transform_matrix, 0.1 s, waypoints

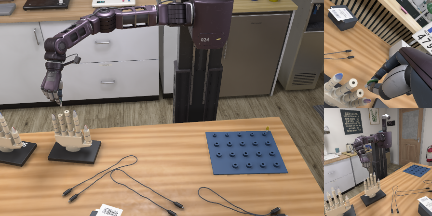R 436 -644 1138, 0 0 -100, 97 -23 0, 0, tips 14 31 104, 14 44 105, 6 37 55, -8 35 50, -18 34 45. Base. Camera 1410 -343 1877, -77 7 -63, 9 100 0
matrix: 0.227 0.974 0.004 0.436 0.974 -0.227 0.001 -0.644 0.002 0.004 -1.000 1.138; gripper: 0.000; thumb: 0.014 0.031 0.104; index: 0.014 0.044 0.105; middle: 0.006 0.037 0.055; ring: -0.008 0.035 0.050; little: -0.018 0.034 0.045
base: 0.000 0.000 0.000

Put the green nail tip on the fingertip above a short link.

matrix: 0.296 0.955 0.005 0.433 0.955 -0.296 0.002 -0.654 0.004 0.004 -1.000 1.121; gripper: 0.001; thumb: 0.015 0.037 0.102; index: 0.015 0.038 0.103; ring: -0.008 0.035 0.049
